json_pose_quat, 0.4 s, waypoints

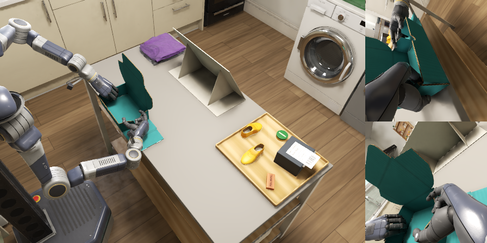R 500 -110 70, 2 100 -6, 100 -2 -4, 46, tips 17 6 123, 15 91 125, 6 43 74, -10 40 66, -21 39 60. L 492 103 22, 41 12 -90, -13 99 7, 3, tips 9 -36 124, 16 -54 125, 4 -56 122, -12 -58 121, -27 -60 109. Base. Camera 142 -994 1111, 38 53 -76, 81 -59 0
{"right": {"position": [0.500, -0.110, 0.070], "rotation": [0.490, -0.528, -0.499, -0.482], "gripper": 0.046, "thumb": [0.017, 0.006, 0.123], "index": [0.015, 0.091, 0.125], "middle": [0.006, 0.043, 0.074], "ring": [-0.010, 0.040, 0.066], "little": [-0.021, 0.039, 0.060]}, "left": {"position": [0.492, 0.103, 0.022], "rotation": [0.214, -0.057, 0.974, 0.048], "gripper": 0.003, "thumb": [0.009, -0.036, 0.124], "index": [0.016, -0.054, 0.125], "middle": [0.004, -0.056, 0.122], "ring": [-0.012, -0.058, 0.121], "little": [-0.027, -0.060, 0.109]}, "base": [0.000, 0.000, 0.000]}

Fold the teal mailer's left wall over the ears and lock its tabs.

{"right": {"position": [0.502, -0.111, 0.056], "rotation": [0.495, -0.537, -0.489, -0.477], "gripper": 0.054, "thumb": [0.005, 0.002, 0.123], "index": [0.007, 0.098, 0.123]}, "left": {"position": [0.496, 0.104, 0.013], "rotation": [0.208, -0.052, 0.975, 0.049], "gripper": 0.000, "thumb": [0.008, -0.036, 0.124], "middle": [0.004, -0.057, 0.122], "ring": [-0.012, -0.059, 0.121]}}
